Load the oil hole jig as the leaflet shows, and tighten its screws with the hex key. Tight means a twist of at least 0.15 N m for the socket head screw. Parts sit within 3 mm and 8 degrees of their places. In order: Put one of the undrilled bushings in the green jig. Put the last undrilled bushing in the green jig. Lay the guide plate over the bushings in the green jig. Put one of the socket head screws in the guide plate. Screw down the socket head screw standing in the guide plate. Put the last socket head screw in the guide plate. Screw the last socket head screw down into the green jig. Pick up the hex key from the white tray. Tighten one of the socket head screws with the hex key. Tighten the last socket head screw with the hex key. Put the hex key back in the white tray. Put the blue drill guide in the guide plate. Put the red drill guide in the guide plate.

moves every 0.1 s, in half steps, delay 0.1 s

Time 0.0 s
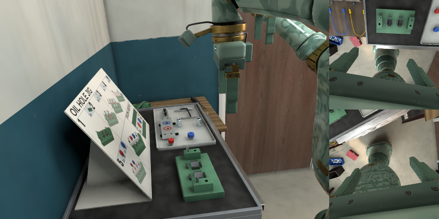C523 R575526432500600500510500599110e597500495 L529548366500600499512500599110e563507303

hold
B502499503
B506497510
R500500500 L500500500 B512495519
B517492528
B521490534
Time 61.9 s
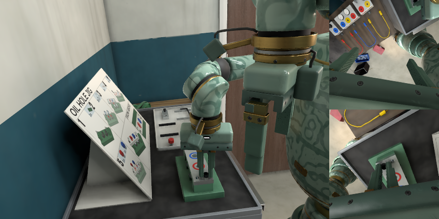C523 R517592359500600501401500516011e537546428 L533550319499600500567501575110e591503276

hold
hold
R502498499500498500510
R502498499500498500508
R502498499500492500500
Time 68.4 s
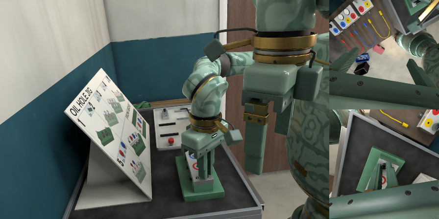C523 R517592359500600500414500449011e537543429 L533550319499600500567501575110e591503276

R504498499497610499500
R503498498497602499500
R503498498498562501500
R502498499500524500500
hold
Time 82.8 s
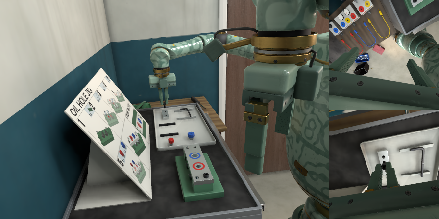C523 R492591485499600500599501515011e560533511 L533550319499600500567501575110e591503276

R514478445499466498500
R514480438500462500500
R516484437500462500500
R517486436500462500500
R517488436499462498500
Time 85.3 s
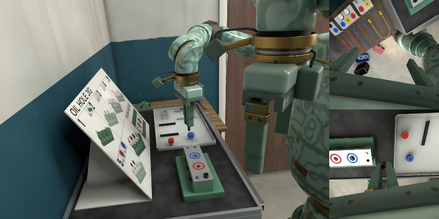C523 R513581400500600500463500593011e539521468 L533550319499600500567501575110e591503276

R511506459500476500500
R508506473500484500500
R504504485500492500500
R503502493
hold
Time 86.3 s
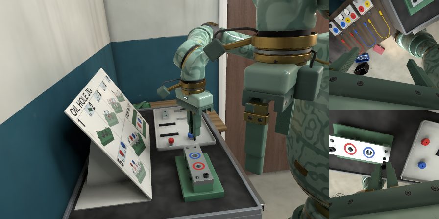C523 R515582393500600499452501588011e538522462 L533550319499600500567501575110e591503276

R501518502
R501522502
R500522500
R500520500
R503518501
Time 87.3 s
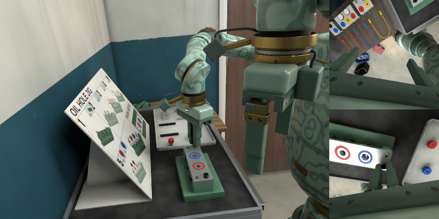C523 R515591393500600500451500587011e536526462 L533550319499600500567501575110e591503276

hold
hold
R500506500500546500500
R500506500499590498500
R500506500499608498500
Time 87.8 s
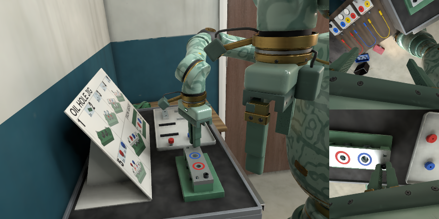C523 R515591393500600500480500598011e536527462 L533550319499600500567501575110e591503276

R500506500500610500500
R501506502500610500500
R499506503500612500500
R499506503500610500500
R499506503500612500500
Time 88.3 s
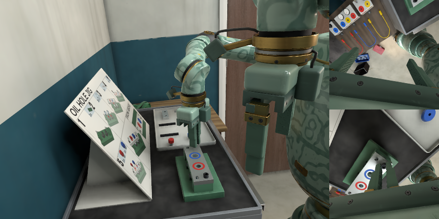C523 R515591392500600500572500569011e536530462 L533550319499600500567501575110e591503276

R499506503500612500500
R502506503500610500500
R502504503500612500500
R502504503500610500500
R502504503500610500500e496524505
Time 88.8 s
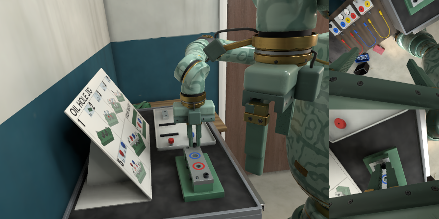C523 R514591392500600499594500467011e535533463 L533550319499600500567501575110e591503276

R503504505500612500500
R505504504500612500500
R505504504500610500500
R505504504501612497500
R504504502501612497500
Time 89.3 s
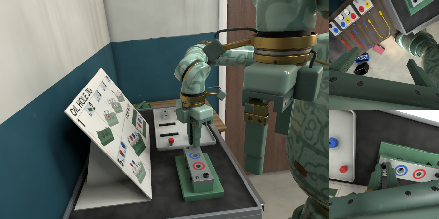C523 R514591393499600499531500405011e534538463 L533550319499600500567501575110e591503276

R506504501500610500500
R506504501500610500500e497530499
R506504501499610498500
R506504501499612498500
R504504499499612498500
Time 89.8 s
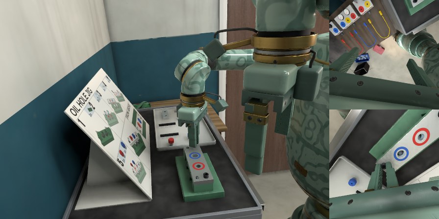C523 R514591393499600500437500422011e534544463 L533550319499600500567501575110e591503276

R504504499499612498500
R504504499499610498500
R504504499498604501500
R503504498498566501500
R503504498499526498500
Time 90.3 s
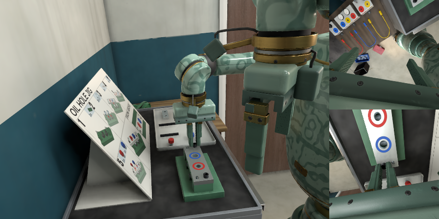C523 R514591393499600500400499500011e533549462 L533550319499600500567501575110e591503276

hold
hold
R502504499500500500510
R502504499500500500508
R502500499499492498500
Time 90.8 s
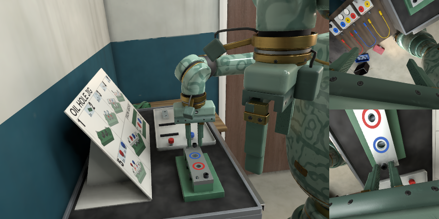C523 R514592393500600501400500501019e533550462 L533550319499600500567501575110e591503276

R503498501499456498500
R501498502500416500500
R500498500500394500500e500480500
R502498499500388500500
R502500499500388500500
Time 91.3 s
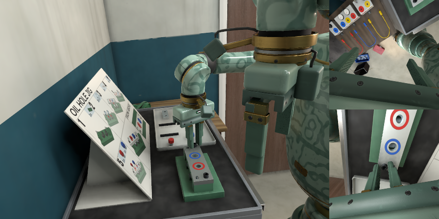C523 R514592393500600500424500436019e533546463 L533550319499600500567501575110e591503276

R501500502502390499500
R501498502502390499500
R502498499500392500500
R502498499500390500500
R501498502500390500500
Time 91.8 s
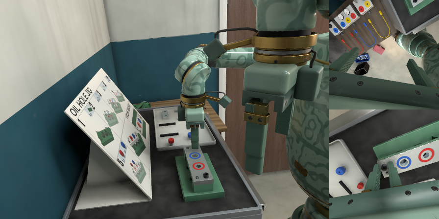C523 R515592393500600500514500401019e534539463 L533550319499600500567501575110e591503276

R501500502499392498500
R500500500499392498500
R500498500500390500500e502488499
R500498500500390500500
R503500501500390500500
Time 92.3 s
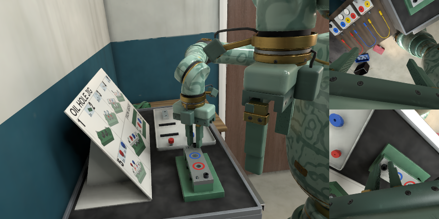C523 R514592393500600500595500468019e535535463 L533550319499600500567501575110e591503276

R503500501500392500500
R500498500500390500500
R500498500500390500500
R501498502500390500500
R503500501502392499500
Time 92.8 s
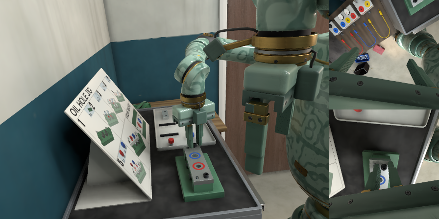C523 R515592393500600500578500563019e535530463 L533550319499600500567501575110e591503276

R502498499502390499500
R500498500500390500500
R501498502500388500500
R501500502500388500500
R500500500500392500500
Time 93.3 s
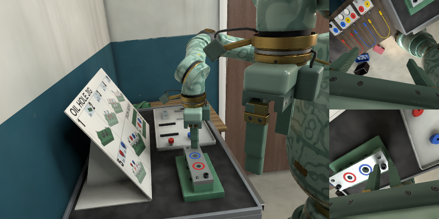C523 R515592393500600500488500599019e536527462 L533550319499600500567501575110e591503276

R500500500500398500500
R500498500500434500500
hold
hold
hold
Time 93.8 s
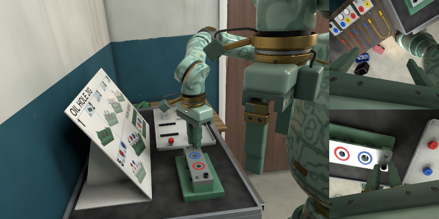C523 R514592393500600500451500587019e537525462 L533550319499600500567501575110e591503276

R503500501500500500489
hold
hold
hold
R501500502502524499500
R501500502500566500500e497514502
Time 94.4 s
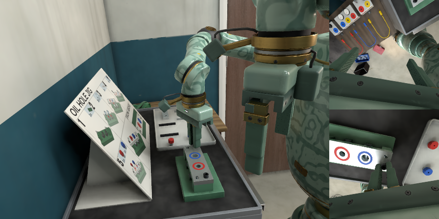C523 R514592393500600500463500593012e537525462 L533550319499600500567501575110e591503276

R501500502500598500500
R501500502500608500500
R501500502500610500500
R501500502500610500500
R501500502500612500500
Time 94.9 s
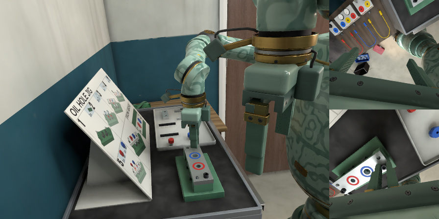C523 R514592393500600500549500587012e536529462 L533550319499600500567501575110e591503276

R501500502500610500500
R501500502500608500500
R501500502500610500500
R502500503501610502500
R502498503501610502500e497520507
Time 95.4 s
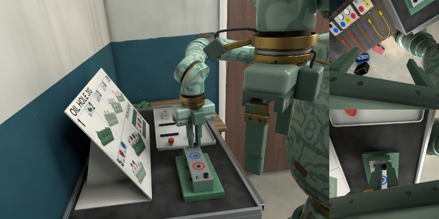C523 R514592392500600500600500496012e535532463 L533550319499600500567501575110e591503276

R502498503500612500500
R504498502500610500500
R504498502500610500500
R504498502500610500500
R504498502500610500500
